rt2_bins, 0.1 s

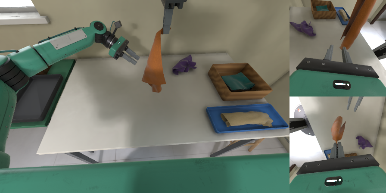R 549 -96 386, 0 0 -100, 100 1 0, 2. L 644 17 198, -31 -80 -52, -93 36 0, 30. Head -3 53. Camera 130 -3 573, 60 -3 -80, -5 -100 0

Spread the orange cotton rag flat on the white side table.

0 128 128 128 128 128 128 251 127 123 126 127 128 120 193 128 128
